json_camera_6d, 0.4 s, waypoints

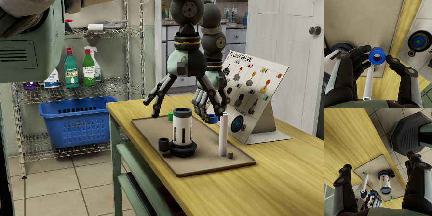R 60 4 885, 2 96 29, -99 -2 13, 126, tips 0 -75 145, 23 74 146, 0 74 147, -23 103 129. L 162 20 1197, 2 96 29, 92 -12 37, 39, tips 0 27 145, 23 -24 146, 0 -30 147, -23 -24 146. Base. Camera 469, -1 -96 -29
{"right": {"position": [0.060, 0.004, 0.885], "rotation": [-0.128, 0.288, -0.949, -0.992, -0.022, 0.126], "gripper": 0.126, "thumb": [0.000, -0.075, 0.145], "index": [0.023, 0.074, 0.146], "middle": [0.000, 0.074, 0.147], "ring": [-0.023, 0.103, 0.129]}, "left": {"position": [0.162, 0.020, 1.197], "rotation": [-0.387, -0.258, 0.885, 0.922, -0.125, 0.367], "gripper": 0.039, "thumb": [0.000, 0.027, 0.145], "index": [0.023, -0.024, 0.146], "middle": [0.000, -0.030, 0.147], "ring": [-0.023, -0.024, 0.146]}, "base": [0.000, 0.000, 0.000]}

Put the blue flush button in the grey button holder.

{"right": {"position": [0.060, 0.004, 0.885], "rotation": [-0.128, 0.288, -0.949, -0.992, -0.022, 0.126], "gripper": 0.126, "thumb": [0.000, -0.076, 0.145], "index": [0.023, 0.074, 0.146], "middle": [0.000, 0.074, 0.147], "ring": [-0.023, 0.103, 0.129]}, "left": {"position": [0.118, -0.041, 1.139], "rotation": [-0.392, -0.268, 0.880, 0.920, -0.120, 0.373], "gripper": 0.024, "thumb": [0.000, 0.026, 0.145], "index": [0.023, -0.025, 0.147], "middle": [0.000, -0.025, 0.146], "ring": [-0.023, -0.025, 0.147]}, "base": [0.000, 0.000, 0.000]}
